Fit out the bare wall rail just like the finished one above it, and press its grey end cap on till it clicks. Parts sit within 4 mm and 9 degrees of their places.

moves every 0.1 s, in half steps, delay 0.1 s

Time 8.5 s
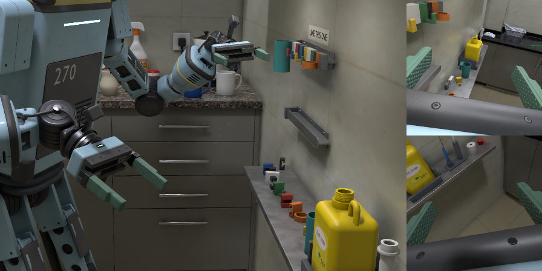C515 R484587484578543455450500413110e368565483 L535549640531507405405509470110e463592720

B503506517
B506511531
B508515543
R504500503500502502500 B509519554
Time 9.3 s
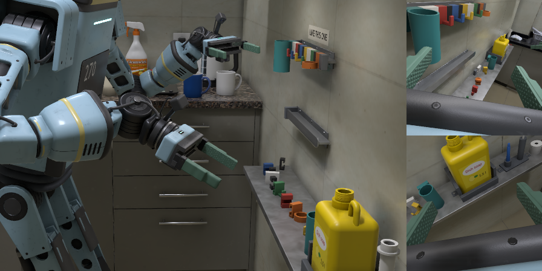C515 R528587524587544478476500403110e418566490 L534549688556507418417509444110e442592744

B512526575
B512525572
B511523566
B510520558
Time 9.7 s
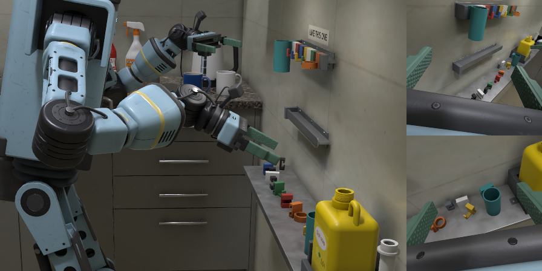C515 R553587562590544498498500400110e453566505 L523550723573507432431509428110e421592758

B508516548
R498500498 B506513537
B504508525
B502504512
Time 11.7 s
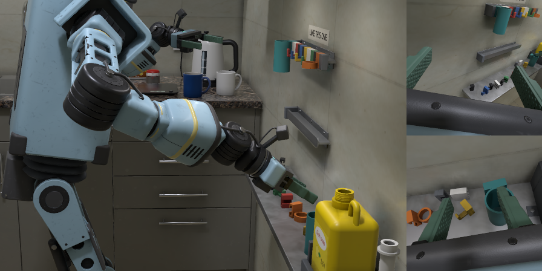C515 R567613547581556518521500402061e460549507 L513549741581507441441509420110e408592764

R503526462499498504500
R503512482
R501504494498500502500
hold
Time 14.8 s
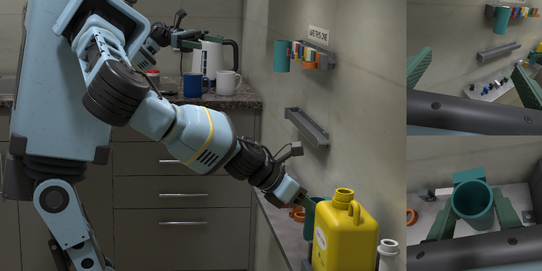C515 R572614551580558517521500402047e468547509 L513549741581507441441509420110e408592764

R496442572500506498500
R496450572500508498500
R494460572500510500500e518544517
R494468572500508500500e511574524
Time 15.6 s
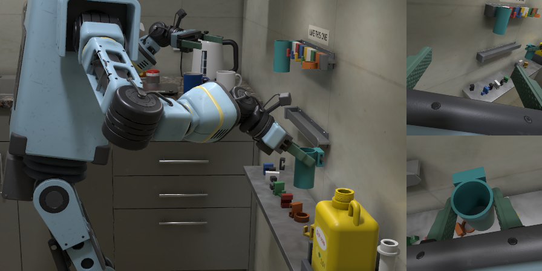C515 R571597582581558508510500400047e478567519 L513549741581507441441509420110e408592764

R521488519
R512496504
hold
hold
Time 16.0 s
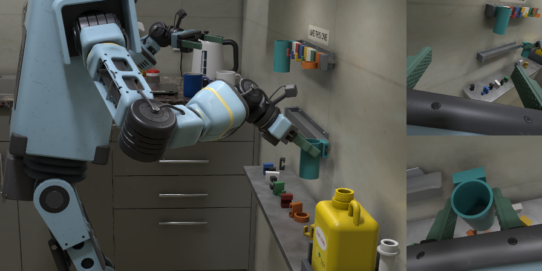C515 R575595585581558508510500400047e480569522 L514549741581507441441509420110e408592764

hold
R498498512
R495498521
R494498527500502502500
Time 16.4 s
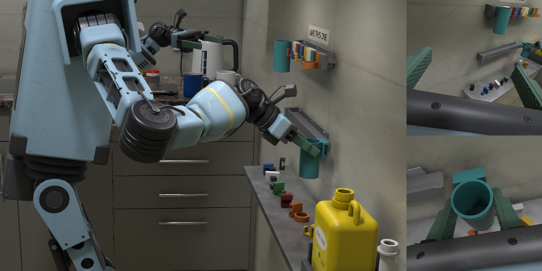C515 R574595588581558508510500400047e481571523 L513549741581507441441509420110e408592764

R496500530
R498500526
R497500518
hold
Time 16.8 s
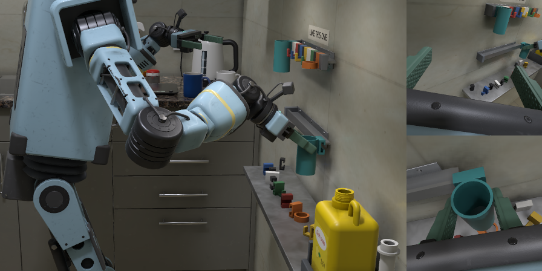C515 R573595593581558507509500400047e484574527 L514549741581507441441509420110e408592764

R500500502
hold
hold
R499500510
R499500524
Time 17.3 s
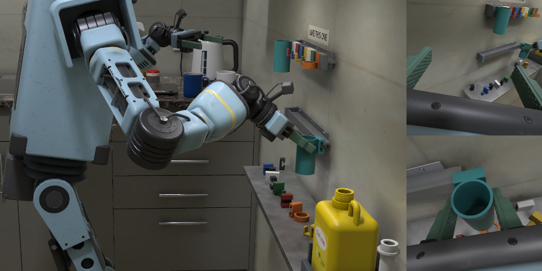C515 R573595594581558507509500400047e484575528 L513549741581507441441509420110e408592764

R497498536
R496500542
R496500540
R498500530
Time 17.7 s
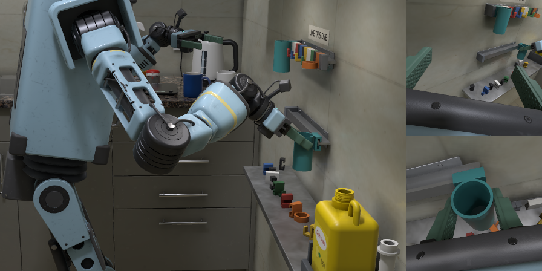C515 R573595602581558507509500400047e487580535 L514549741581507441441509420110e408592764

R500500516
hold
R500500500500498500500
hold
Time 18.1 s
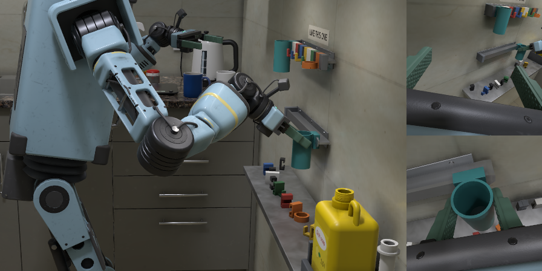C515 R573595604581558507509500400047e488581536 L513549741581507441441509420110e408592764

hold
R500500500500500500510
R500500500500500500507
hold
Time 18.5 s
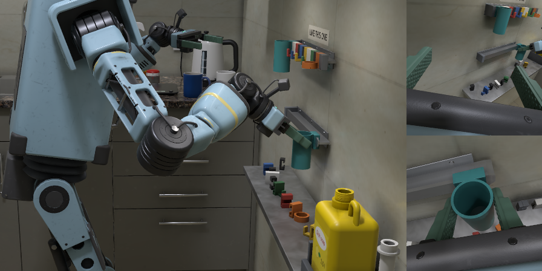C515 R573595604581558508509500400057e488581536 L513549741581507441441509420110e408592764

hold
R498498500
R492488499
R482476499e498500498
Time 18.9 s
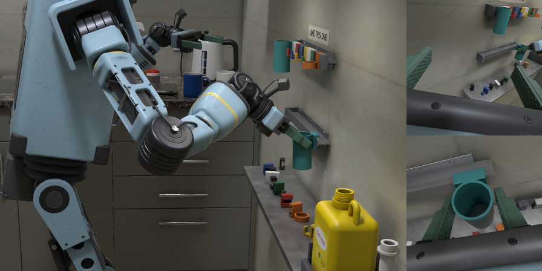C515 R572594604581559508510500400054e488580536 L514549741581507441441509420110e408592764

R466460497
R452458493500500500495
R453486477
R463528460
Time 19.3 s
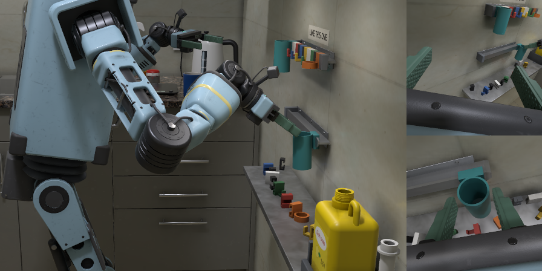C515 R563588602581558508510500400049e485578531 L513549742581507441441509420110e408592764

R488556446
R509568439
R518572434
R520572434500502498500e462480472
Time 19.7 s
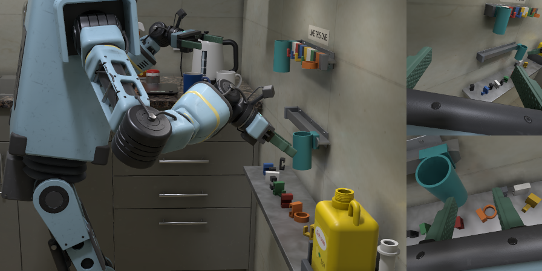C515 R563601589581558508509500400049e476571521 L513549741581507441441509420110e408592764

R518572434e466490481
R518572434e472492486
R517572436e479496491
R523566437e482504495
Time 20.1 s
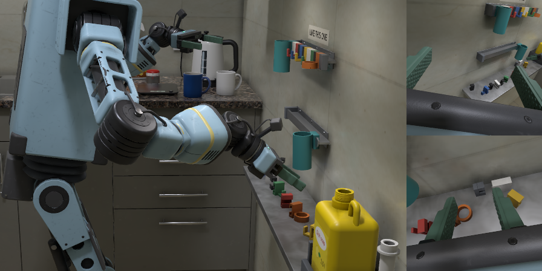C515 R568616575582557507509500400049e470569517 L513549741581507441441509420110e408592764

R530564446
R541548457
R542526478
R533512495
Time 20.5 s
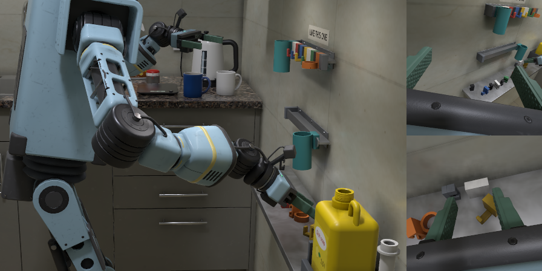C515 R575627566581558507509500400049e471572519 L513549741581507441441509420110e408592764

R520500501
hold
hold
hold
hold
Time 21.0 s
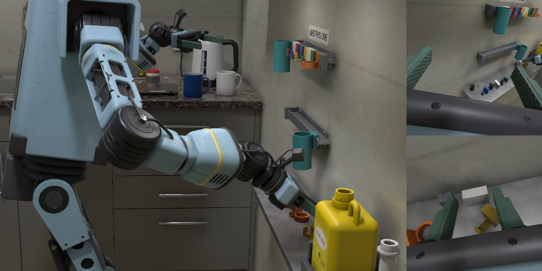C515 R578627566581558507508500400049e472573520 L513549741581507441441509420110e408592764

hold
R508514501
R516526502
R520528503
R520520503
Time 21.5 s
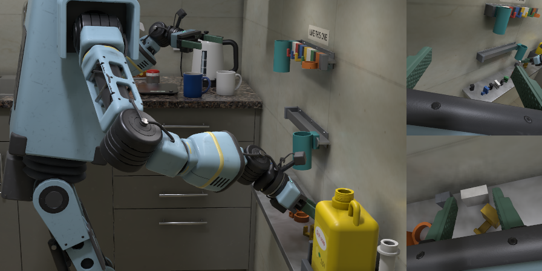C515 R580631566581558507508500400049e474576523 L513549741581507441441509420110e408592764

R514510502
hold
hold
R498502500500500500460
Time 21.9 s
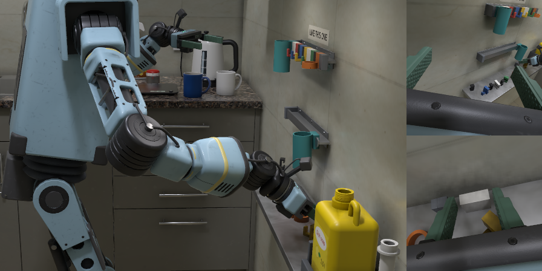C515 R583633567581558507508500400049e475577524 L513549741581507441441509420110e408592764

R498500500500500500460
R500500500500500500460
R500500500500500500490
R500500500500500500490
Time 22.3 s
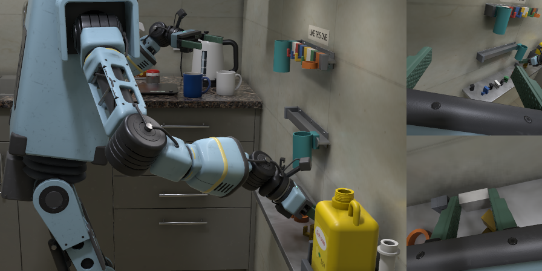C515 R582633567581558507508500400039e475577524 L513549741581507441441509420110e408592764

R500500500500500500490
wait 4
R500484502
R497466504
R492442515
R486424530
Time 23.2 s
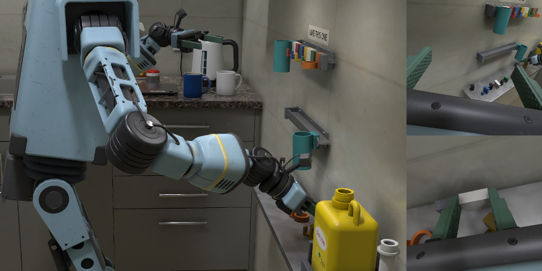C515 R582628567581558507508500400039e475573522 L513549741581507441441509420110e408592764

R480410538e505466482
R480408540
R478410539
R482410540
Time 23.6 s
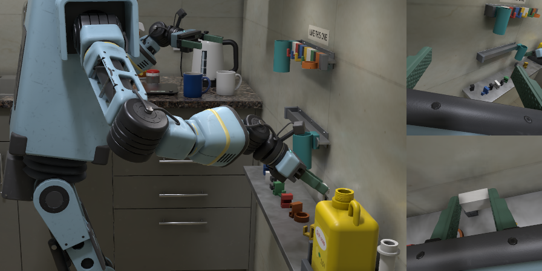C515 R578609575581558507508500400039e477566519 L513549741581507441441509420110e408592764

R490412541
R500424540
R514450532
R523476522
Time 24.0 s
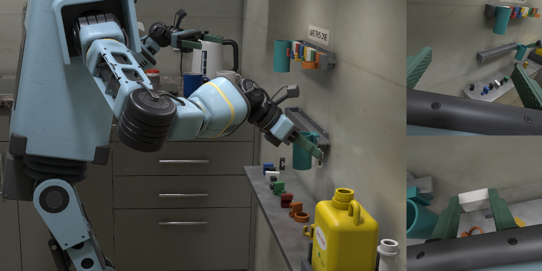C515 R576591584581558507509500400039e483564521 L513549741581507441441509420110e408592764

R519494511
hold
hold
hold
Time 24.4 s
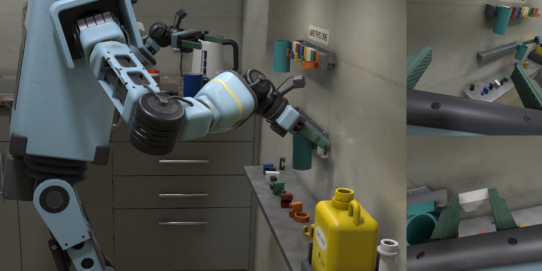C515 R579590586581558507509500400039e485566523 L514549741581507441441509420110e408592764

hold
hold
R500500498
hold
R500500498
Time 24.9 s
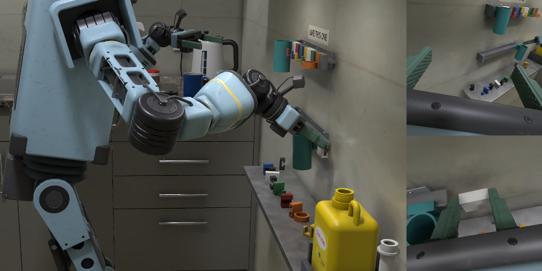C515 R579590586581558507509500400039e485566523 L513549741581507441441509420110e408592764

hold
hold
R498500512
R499500524
R498500530500498502500
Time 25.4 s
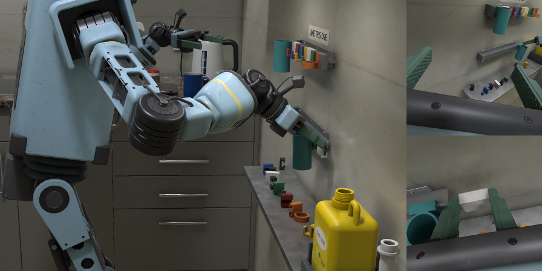C515 R579590588581558507509500400039e486567524 L513549741581507441441509420110e408592764

R498498530
R499498524
R498500516
R499502508
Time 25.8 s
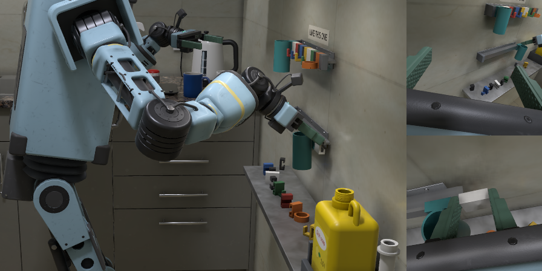C515 R578589593581558508509500400039e488570527 L514549741581507441441509420110e408592764

hold
R498502502
hold
R497500504
R498500514
R496500526
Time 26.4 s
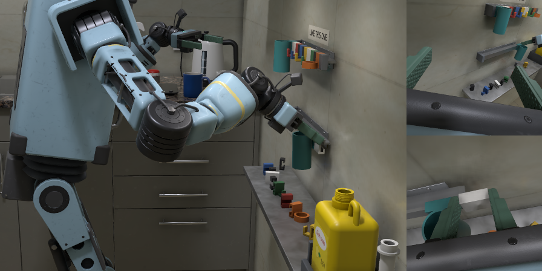C515 R578589593581558507509500400039e489571528 L514549741581507441441509420110e408592764

R496502540
R494502558e517534539
R493502560
R493502549
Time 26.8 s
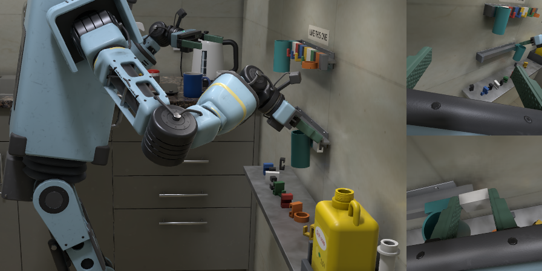C515 R578589599581558506507500400039e492576535 L514549741581507441441509420110e408592764

R495500534
hold
hold
hold
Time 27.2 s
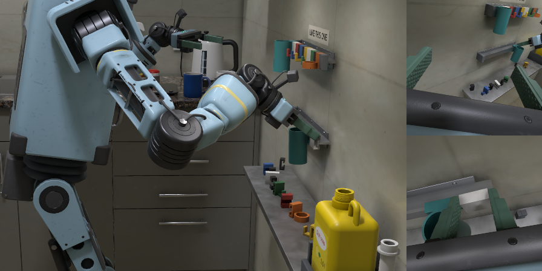C515 R577590604581558507508500400039e493578537 L513549741581507441441509420110e408592764

R497500504
R498500500
hold
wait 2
R498500500498498500510
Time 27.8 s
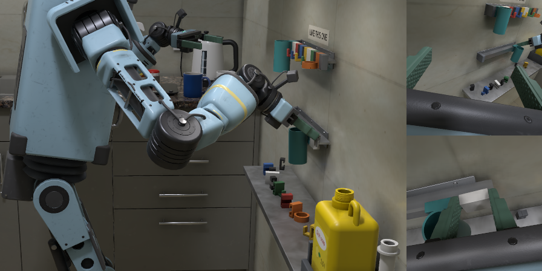C515 R577589604581558507509500400039e493577537 L513549741581507441441509420110e408592764

R498500500498500500507
hold
R498502502
R492496501
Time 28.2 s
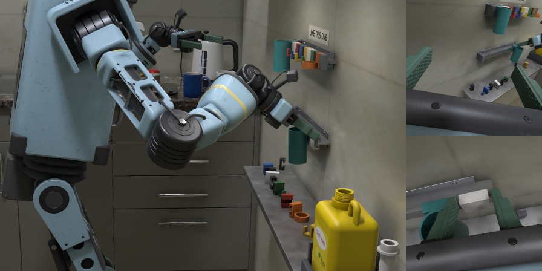C515 R577589604581558507508500400046e493577537 L514549741581507441441509420110e408592764

R480486499
R458494500500498500481
R433522500500496500500
R429554504500496500492
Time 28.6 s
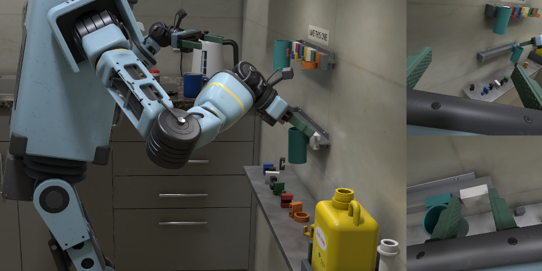C515 R571589604581558507509500400027e489577533 L513549742581507441441509420110e408592764

R440578507
R452594511500496498500e450534497
R458600514e449538503
R465600515500496500500e456536510
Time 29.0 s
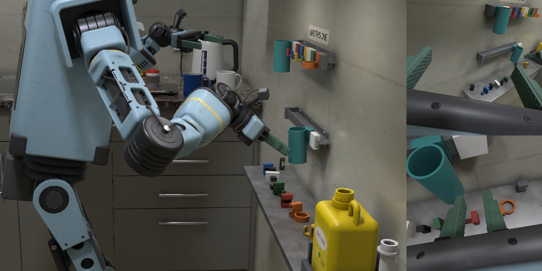C515 R558607605581558510512500401024e478583531 L514550741581507441441509420110e408592764

R482596516500496500500
R498584514500496500500
R512556512
R517528509
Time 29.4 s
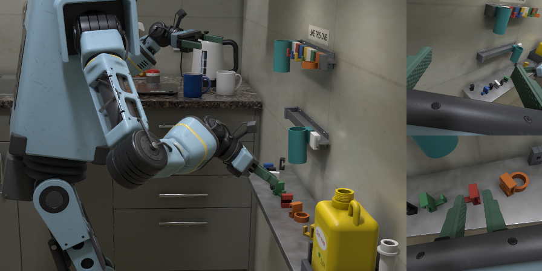C515 R556625608581557512514500401024e474589535 L513549741581507441441509420110e408592764

R510510503
hold
hold
R506510501
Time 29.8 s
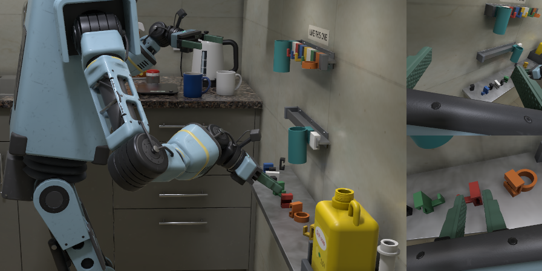C515 R558628609581557512515500401024e474590536 L513549741581507441441509420110e408592764

R514520502
R520526503
R524526503
R522520503
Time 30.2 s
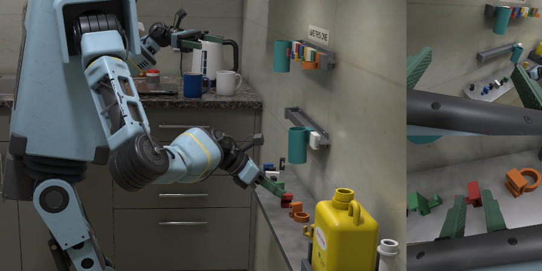C515 R561632610581558512514500401024e475591539 L513549741581507441441509420110e408592764

R518512503
R508506501
hold
hold
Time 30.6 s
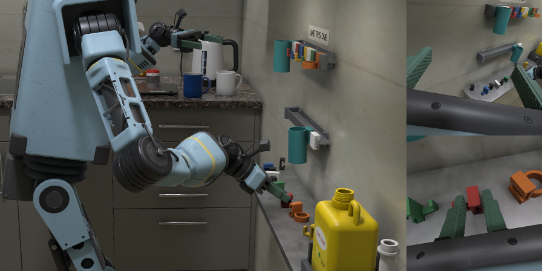C515 R564634610581557512515500401024e476592540 L513549741581507441441509420110e408592764

R500500500500500500476
hold
hold
hold
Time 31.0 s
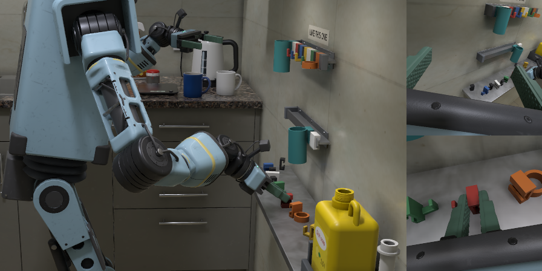C515 R564634610581557512515500401014e476592540 L513549741581507441441509420110e408592764

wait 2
R500486498
R501472494500496500500
R501460480502486500500
R501456466502474500500
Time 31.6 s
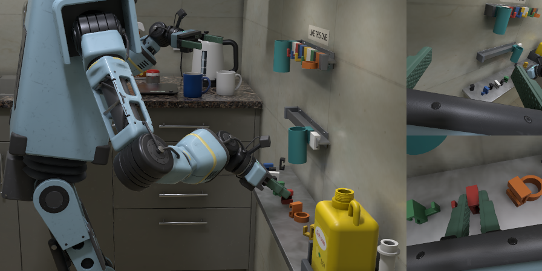C515 R564629608580557515519500402014e477588535 L513549742581507441441509420110e408592764

R500466447500468500500
R497482437500466500500
R496492431500464500500
R496496427500464500500
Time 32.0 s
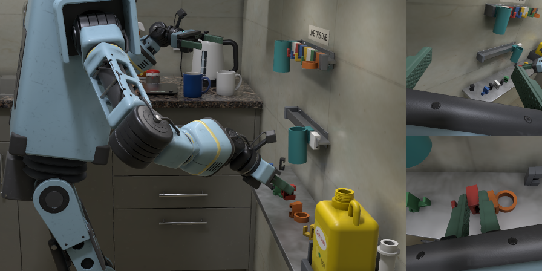C515 R563624596574557535543500410014e477567519 L513549741581507441441509420110e408592764

R497500425500464500500
R496504427502464502500
R495510435502466502500
R496516443500470500500
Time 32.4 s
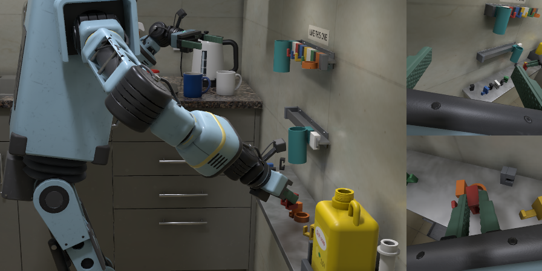C515 R563625580562557553565500424014e478549513 L513549741581507441441509420110e408592764

R494528455500472500500
R495540465500476500500
R497540479500484500500
R497532493500494500510
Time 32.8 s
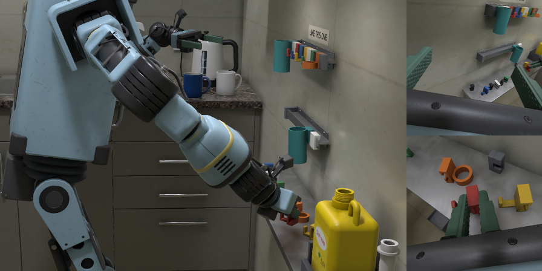C515 R562632572553557563577500436014e481549514 L514550741581507441441509420110e408592764

R498516502500500500508
R500506502
hold
hold
hold
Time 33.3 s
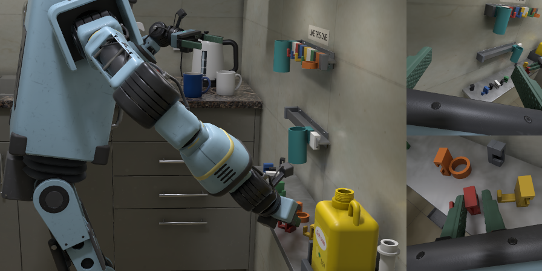C515 R562635572553557563577500436022e481551514 L513549741581507441441509420110e408592764

R495494495
R489488490
R486478484
R484470482500500500503
R484472484
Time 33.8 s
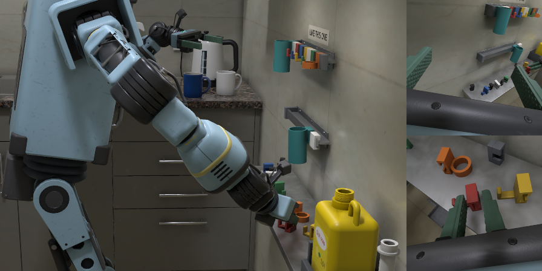C515 R560631570553557563577500436022e479545512 L513549741581507441441509420110e408592764

R487482490
R492492497
hold
hold
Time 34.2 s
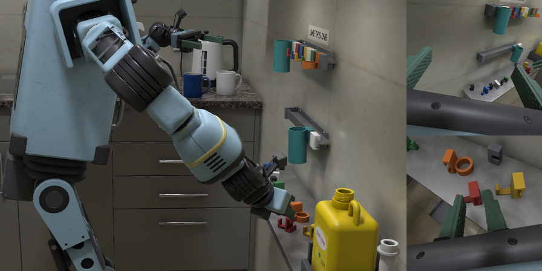C515 R557628568553557563577500436025e478542511 L513549741581507441441509420110e408592764

hold
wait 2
R503510505
R509520509
R512526514
